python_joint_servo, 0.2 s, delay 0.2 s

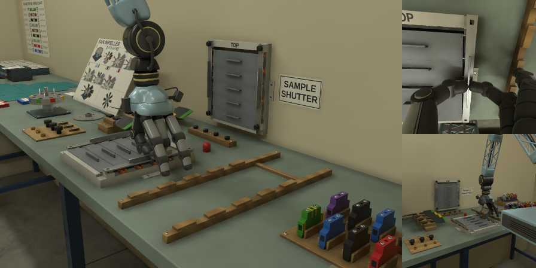R joints -27 30 -20 129 17 23 74, 546 69 891, 1 -6 -100, 17 -98 6, 0, tips 0 -14 158, 30 103 172, 0 9 160, -30 102 172. Torso joints 523. Camera 214 -790 1225, 46 84 -29, 88 -48 0
arm.servo_j([-0.473, 0.530, -0.345, 2.254, 0.293, 0.401, 1.297])
arm.gripper.move(0.000)
arm.move_thumb(0.000, -0.014, 0.158)
arm.move_index(0.030, 0.103, 0.172)
arm.move_middle(0.000, 0.009, 0.160)
arm.move_ring(-0.030, 0.102, 0.172)
torso.move(0.523)

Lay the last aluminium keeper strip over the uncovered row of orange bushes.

arm.servo_j([-0.469, 0.536, -0.338, 2.252, 0.294, 0.395, 1.289])
arm.move_thumb(0.000, -0.012, 0.157)
arm.move_middle(0.000, 0.005, 0.158)
